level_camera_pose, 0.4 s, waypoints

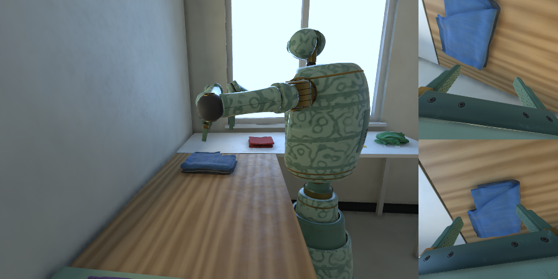R 117 278 1309, -7 100 -3, -18 -4 -98, 110. L -27 266 1120, -20 93 30, -18 27 -95, 110. Base. Camera 1298, -1 26 97, 100 5 0
R529570577493600497482496402110 L493566530480593530482527405110 B500500500

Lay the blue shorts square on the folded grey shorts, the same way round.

done
